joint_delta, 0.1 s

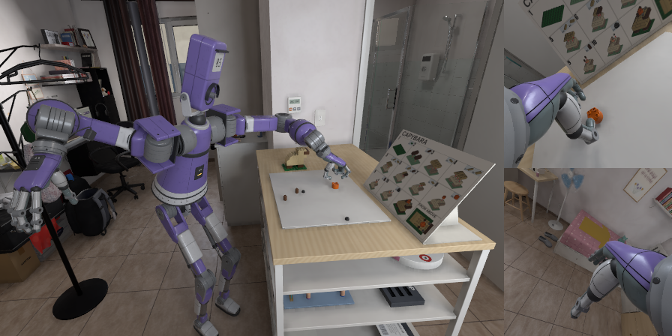R joints 87 142 -52 121 -88 68 -132, 209 -572 266, 0 0 -100, 54 -84 1, 96, tips 15 -12 123, 21 106 124, 4 106 125, -13 107 122. L joints 104 64 -86 101 48 -78 81, 561 362 49, 0 0 -100, -79 -62 0, 27, tips 16 -18 106, 16 -76 107, 6 -44 74, -10 -40 66. Torso joints 435. Base. Camera 894 -683 553, -57 73 -38, 80 60 -6

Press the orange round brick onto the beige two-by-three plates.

Rt500500500 L500501500500500501500499t500500500i500500500m500500500r500500500 B500500500
